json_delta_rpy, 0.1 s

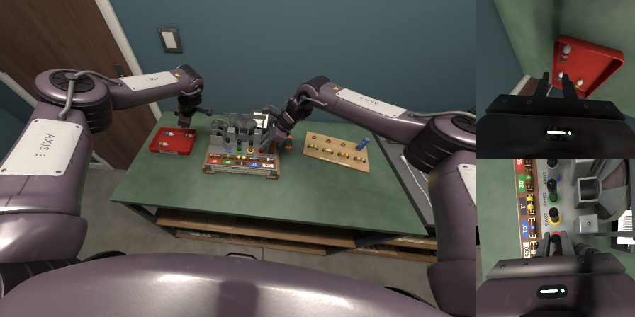R 592 -44 109, -1 47 -88, 100 2 0, 21. L 688 326 110, 31 44 -84, -94 0 -35, 26. Base. Camera 132 9 609, 60 6 -80, 11 -99 0

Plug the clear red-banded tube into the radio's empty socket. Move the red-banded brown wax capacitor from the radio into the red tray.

{"right": {"grip": 0.29}}
